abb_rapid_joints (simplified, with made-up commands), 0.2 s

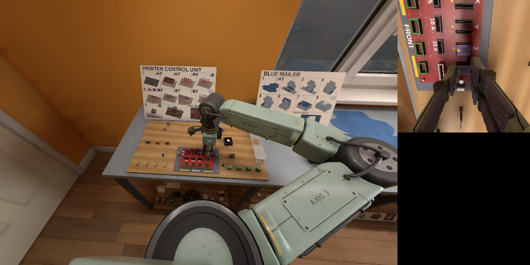R joints 68 99 -86 131 -81 87 -28, 587 -12 56, 0 1 -100, 100 0 0, 20. Torso joints 591. Base. Head 4 48. Camera 235 5 568, 67 5 -74, 7 -100 0
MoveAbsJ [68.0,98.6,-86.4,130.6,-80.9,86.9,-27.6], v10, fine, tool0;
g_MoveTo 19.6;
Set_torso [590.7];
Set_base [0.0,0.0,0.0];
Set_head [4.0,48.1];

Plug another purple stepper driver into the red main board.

MoveAbsJ [67.9,98.1,-87.6,130.6,-82.0,86.4,-27.6], v30, fine, tool0;
g_MoveTo 0.0;
Set_base [-0.2,0.0,0.0];
